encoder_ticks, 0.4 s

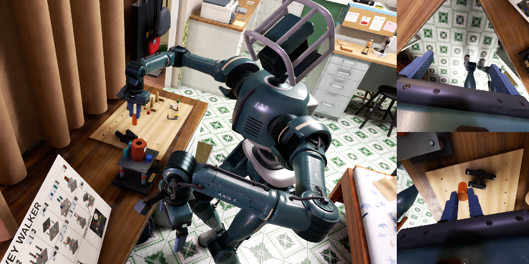R joints 78 59 -74 103 85 -97 -10, 457 -302 197, 0 0 -100, 79 -61 1, 20. L joints 106 53 -95 89 99 -98 36, 496 310 291, 0 0 -100, 0 -100 0, 110. Torso joints 375. Base. Camera 672 685 930, -37 -69 -62, -92 37 15
2935,2724,1211,3215,3015,942,1933,20,3253,2656,970,3058,3178,929,2454,110,375,0,0,2048

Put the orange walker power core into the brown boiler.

3003,2568,1219,3196,3048,871,2067,0,3252,2657,970,3059,3178,931,2454,110,376,0,0,2048
